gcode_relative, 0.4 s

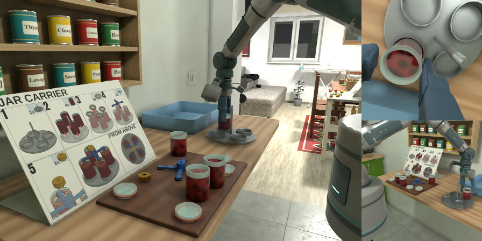R 521 -448 75, -1 0 -100, 14 99 0, 65. Base. Camera 346 700 361, 29 -92 -25, -95 -30 0

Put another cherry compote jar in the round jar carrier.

G91 G1 X-0.1 Y2.2 Z2.8
